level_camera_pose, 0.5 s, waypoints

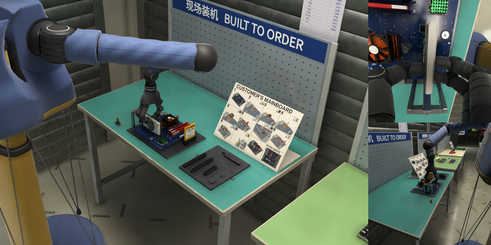R -170 1225 1916, -5 100 -3, -75 -6 -66, 12, tips 0 -19 158, 15 16 159, -15 16 159. Base. Camera 1309, 0 54 84, 100 -1 0
R458806729495600497425494434012t500500500i500500500m500500500 B500500500

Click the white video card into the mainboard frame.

R458809729496600497425495434001t500515493i500486493m500486493
